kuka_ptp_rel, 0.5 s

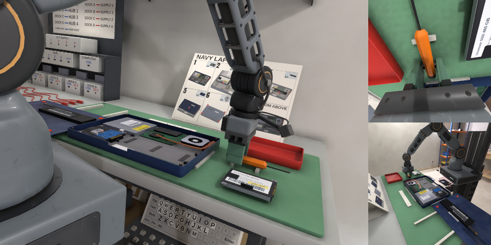R joints 11 44 97 0 39 -112, 536 -91 30, 0 0 -100, -98 -19 0, 30. Torso joints 540. Base. Camera -6 -317 257, 78 57 -27, 62 -78 12

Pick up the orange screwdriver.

GRIP(22.0)
